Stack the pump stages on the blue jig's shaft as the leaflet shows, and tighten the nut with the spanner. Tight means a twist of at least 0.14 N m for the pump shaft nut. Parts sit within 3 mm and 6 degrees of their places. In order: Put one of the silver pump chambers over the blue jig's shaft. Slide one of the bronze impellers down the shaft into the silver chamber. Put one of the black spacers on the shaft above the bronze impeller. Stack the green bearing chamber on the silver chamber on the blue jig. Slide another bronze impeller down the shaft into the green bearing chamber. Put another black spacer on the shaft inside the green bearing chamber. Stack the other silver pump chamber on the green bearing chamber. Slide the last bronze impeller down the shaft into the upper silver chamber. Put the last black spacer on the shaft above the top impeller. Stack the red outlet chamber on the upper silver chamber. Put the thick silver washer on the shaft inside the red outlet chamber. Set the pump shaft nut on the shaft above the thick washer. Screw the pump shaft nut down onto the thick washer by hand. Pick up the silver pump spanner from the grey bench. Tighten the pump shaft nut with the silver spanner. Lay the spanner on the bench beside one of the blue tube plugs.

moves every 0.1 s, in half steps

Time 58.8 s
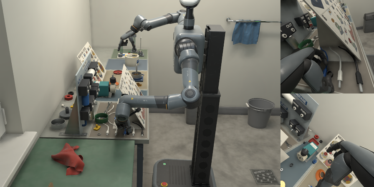C524 R476659791500600500401500485071t517487622i529605623m506544575r487540567e579610840 L485734632531594513549496413017t517476607i526430609m506456575r487460567e564666599

L506506498
L504508499
L504510499
L502512499
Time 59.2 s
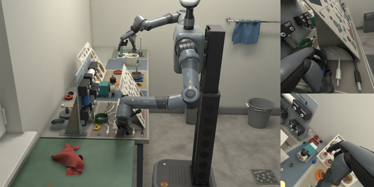C524 R476659791500600500401500485071t517487622i529605623m506544575r487540567e579610840 L486736632531594513549496413017t517476607i526430609m506456575r487460567e565666599

L500512500
L500510500
L500510500
L500510500
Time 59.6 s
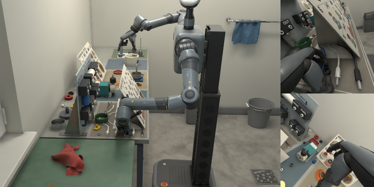C524 R476659791500600500401500485071t517487622i529605623m506544575r487540567e579610840 L486739632531594513549496413017t517476607i526430609m506456575r487460567e564667600

L500510500
L500510500
L500512500
L500510500
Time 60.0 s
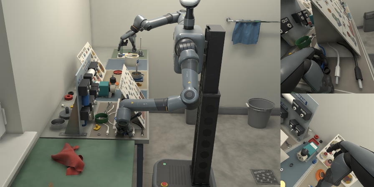C524 R476659791500600500401500485071t517487622i529605623m506544575r487540567e579610840 L486741632531594513549496413017t517476607i526430609m506456574r487460567e564668600

L500498500
Lm500500502
hold
hold
hold
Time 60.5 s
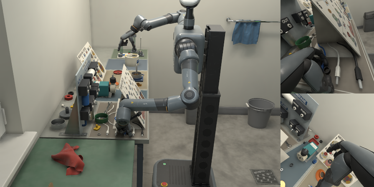C524 R476659791500600500401500485071t517487622i529605623m506544575r487540567e579610840 L486740632531594513549496413017t517476607i526430609m506456575r487460567e564668600

hold
L500498500
L500496500t500498500i500503500
Lt500495500i500505500
hold
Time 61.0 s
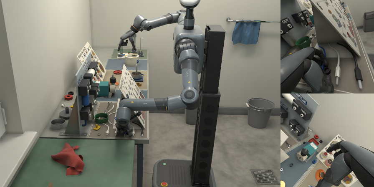C524 R476659791500600500401500485071t517487622i529605623m506544575r487540567e579610840 L486740632531594513549496413014t517475607i526433609m506456575r487460567e564668600

Li500505500
Li500505500
Lt500499500i500505500
Lt500498500i500505500
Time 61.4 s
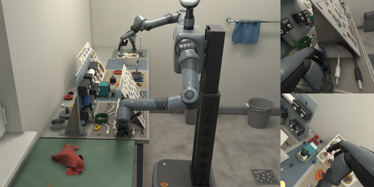C524 R476659791500600500401500485071t517487622i529605623m506544575r487540567e579610840 L486740632531594513549496413008t517471607i525438609m506456575r487460567e564668600

Lt500502500i500501500
Lt500498499i500502498m500500498r500500499
Lt501495498i500504497m500500497r500500497
Lt501493498i500506497
